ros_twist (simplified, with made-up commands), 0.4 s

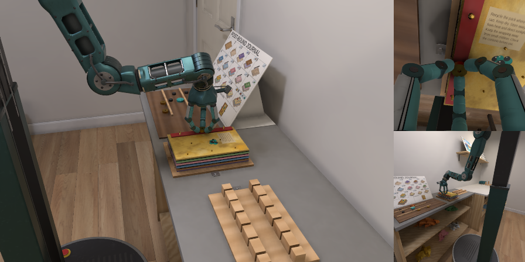R 476 24 75, 0 -1 -100, -33 -95 1, 19, tips 0 -18 151, 15 9 151, -15 9 151. Base. Camera 211 -948 630, 21 84 -49, 97 -25 0

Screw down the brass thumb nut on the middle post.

twist: {linear: {x: -0.003, y: 0.000, z: 0.000}, angular: {x: -0.01, y: -0.01, z: -2.09}}
gripper: {position: 0.005}
thumb: {thumb_x: 0.000, thumb_y: -0.031, thumb_z: 0.012}
index: {index_x: 0.039, index_y: 0.022, index_z: 0.019}
middle: {middle_x: -0.042, middle_y: 0.022, middle_z: 0.022}
cmd_vel: {linear: {x: 0.000, y: 0.000}, angular: {z: 0.000}}
